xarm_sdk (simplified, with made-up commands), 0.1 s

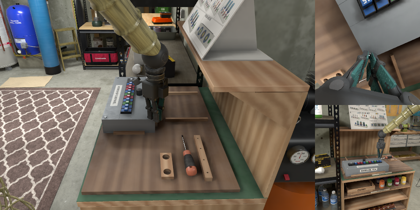R 782 -195 96, 1 1 -100, 92 39 1, 8. Camera 472 -842 558, 38 77 -50, 90 -44 1
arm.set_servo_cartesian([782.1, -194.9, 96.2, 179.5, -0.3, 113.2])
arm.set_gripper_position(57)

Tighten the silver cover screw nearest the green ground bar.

arm.set_servo_cartesian([772.5, -194.8, 93.9, 179.9, 0.0, 82.7])
arm.set_gripper_position(3)
